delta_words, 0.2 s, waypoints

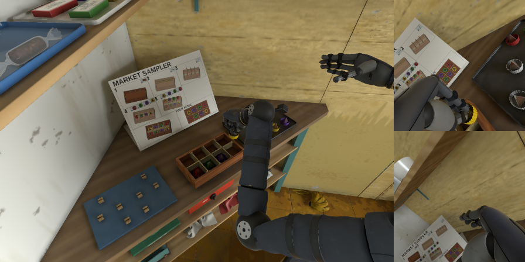R 375 325 566, -97 19 13, 13 0 99, 96, tips 15 -12 123, 21 106 124, 4 106 125, -13 107 122, -28 104 102. L 124 588 584, -12 99 6, 34 9 -94, 0, tips 15 -39 125, 24 -50 126, 6 -51 126, -10 -41 61, -22 -40 55. Camera 693, -2 71 71, 100 3 0

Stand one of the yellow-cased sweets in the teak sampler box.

R right 0 L left 4 down 6 near 23 ccw 9 open 1t501495499i499502499m500501499r500500500l500501501
